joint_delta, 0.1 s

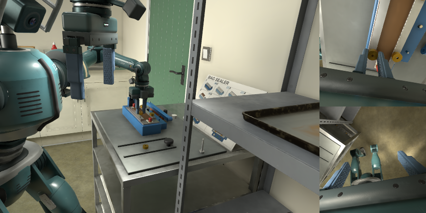R joints 152 36 -120 97 -42 96 -129, 379 -173 383, 0 0 -100, 0 -100 0, 110. L joints 48 103 -52 124 -85 83 152, 295 435 115, -1 1 -100, 79 61 0, 22. Torso joints 361. Base. Camera 577 -549 481, -18 93 -31, 98 21 5

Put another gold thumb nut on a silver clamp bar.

L497499496500497495500478
